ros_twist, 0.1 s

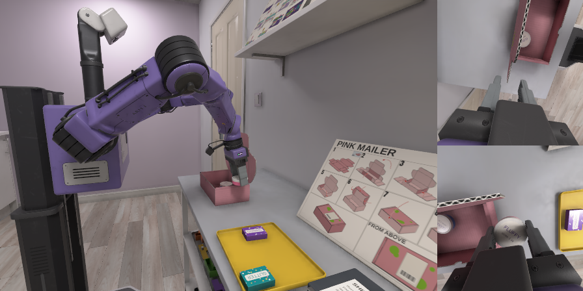R 524 -140 113, 21 -1 -98, 0 -100 1, 57. L 583 167 231, 0 -14 -99, -100 0 0, 35. Base. Camera 212 -817 362, 32 93 -16, 95 -32 0

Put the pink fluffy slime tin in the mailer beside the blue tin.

right_twist: {linear: {x: 0.034, y: 0.235, z: -0.007}, angular: {x: 0.00, y: 0.00, z: 0.00}}
right_gripper: {position: 0.052}
left_twist: {linear: {x: 0.000, y: 0.000, z: 0.000}, angular: {x: 0.00, y: 0.00, z: 0.00}}
left_gripper: {position: 0.035}
cmd_vel: {linear: {x: 0.000, y: 0.000}, angular: {z: 0.00}}
